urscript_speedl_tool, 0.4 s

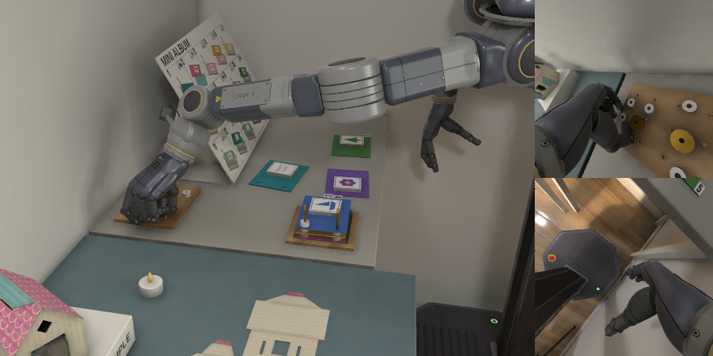R 463 640 1350, 62 76 -18, -76 64 9, 96, tips 15 -12 123, 21 106 124, 4 106 125, -13 107 122, -28 104 102. L -215 597 968, 0 100 0, 81 0 58, 12, tips 17 -28 106, 17 -66 108, 7 -44 74, -10 -40 66, -21 -39 60. Base. Camera 1401, 0 46 89, 100 0 0

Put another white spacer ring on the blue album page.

speedl(in_tool([0.000, 0.000, 0.000, 0.00, 0.00, 0.00]), a=5) # right
rq_move(0) # right
set_thumb([0.000, 0.000, 0.000]) # right
set_index([0.000, 0.000, 0.000]) # right
set_middle([0.000, 0.000, 0.000]) # right
set_ring([0.000, 0.000, 0.000]) # right
set_little([0.000, 0.000, 0.000]) # right
speedl(in_tool([0.000, 0.000, 0.000, 0.00, 0.00, 0.00]), a=5) # left
rq_move(245) # left
set_thumb([0.000, -0.007, 0.000]) # left
set_index([0.001, 0.015, 0.000]) # left
set_middle([0.000, 0.000, 0.000]) # left
set_ring([0.000, 0.000, 0.000]) # left
set_little([0.000, 0.000, 0.000]) # left
set_base([0.000, 0.000, 0.000])
